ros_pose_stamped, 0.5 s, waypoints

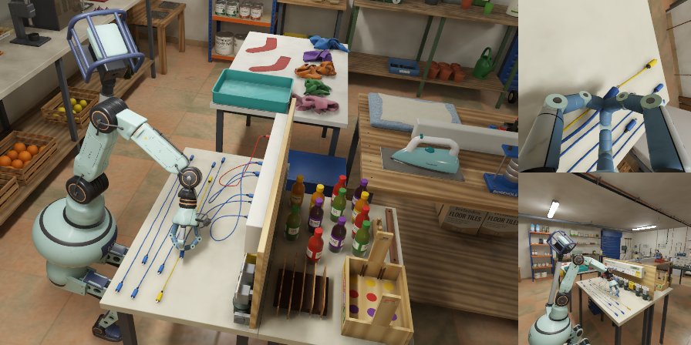R 446 -235 44, 4 -56 -83, -83 -48 28, 2, tips 0 -10 132, 6 3 129, -8 7 132. Base. Camera 792 -1214 1165, -9 79 -60, 98 17 8
pose: {position: {x: 0.4464, y: -0.2351, z: 0.0436}, orientation: {x: 0.847, y: -0.443, z: 0.154, w: 0.249}}
gripper: {position: 0.0022}
thumb: {thumb_x: 0.0000, thumb_y: -0.0096, thumb_z: 0.1321}
index: {index_x: 0.0061, index_y: 0.0034, index_z: 0.1290}
middle: {middle_x: -0.0084, middle_y: 0.0066, middle_z: 0.1323}
base: {forward: 0.0000, left: 0.0000, turn_left: 0.000}

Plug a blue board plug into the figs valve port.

pose: {position: {x: 0.4463, y: -0.2351, z: 0.0526}, orientation: {x: 0.849, y: -0.440, z: 0.159, w: 0.245}}
gripper: {position: 0.0002}
thumb: {thumb_x: 0.0000, thumb_y: -0.0011, thumb_z: 0.1273}
index: {index_x: -0.0005, index_y: -0.0005, index_z: 0.1250}
middle: {middle_x: 0.0018, middle_y: -0.0012, middle_z: 0.1245}
base: {forward: -0.0002, left: 0.0003, turn_left: 0.000}
